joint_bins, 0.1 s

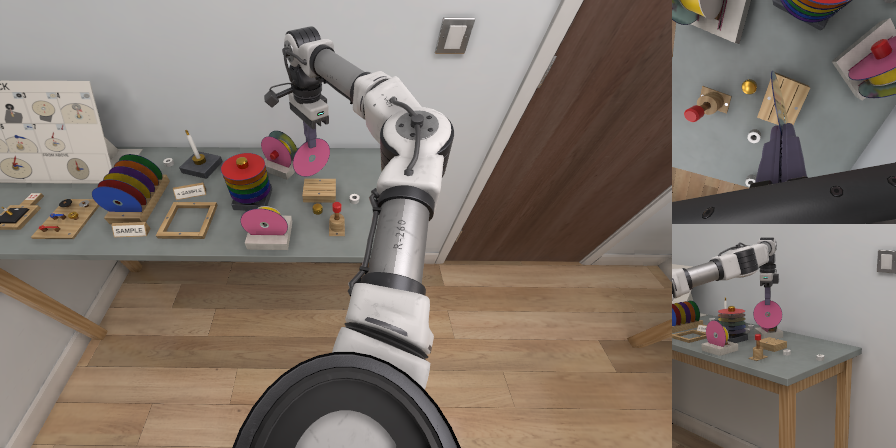R joints 18 103 -95 57 -77 92 90, 889 127 192, 1 0 -100, 78 63 1, 0. Torso joints 611. Base. Camera 247 6 619, 65 5 -76, 8 -100 0

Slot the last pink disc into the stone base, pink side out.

127 129 131 130 129 132 94 0 128 128 128 128
